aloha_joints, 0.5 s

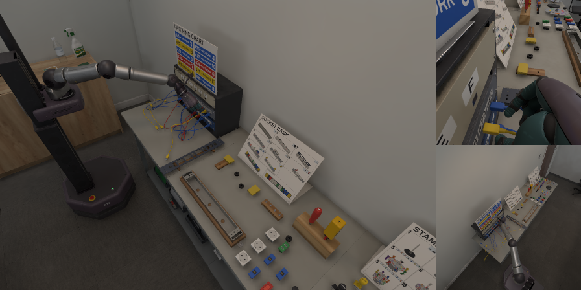R joints 39 76 28 33 108 -40 -71, 751 -475 969, 55 -6 -84, -10 -99 1, 14, tips 14 27 124, 15 69 125, 7 44 67, -10 42 60, -22 40 54. Torso joints 732. Base. Camera 151 -1534 1842, 41 58 -70, 83 -55 2
[0.678, 1.334, 0.489, 0.578, 1.894, -0.706, -1.240, 0.15, 0.014, 0.027, 0.124, 0.015, 0.069, 0.125, 0.007, 0.044, 0.067, -0.010, 0.042, 0.060, -0.022, 0.040, 0.054, 0.732, 0.000, 0.000, 0.000]

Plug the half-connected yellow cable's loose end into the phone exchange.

[0.626, 1.148, 0.293, 0.887, 1.874, -0.894, -0.719, 0.15, 0.014, 0.026, 0.124, 0.014, 0.068, 0.125, 0.006, 0.043, 0.073, -0.010, 0.040, 0.066, -0.022, 0.040, 0.059, 0.733, 0.000, 0.000, 0.000]
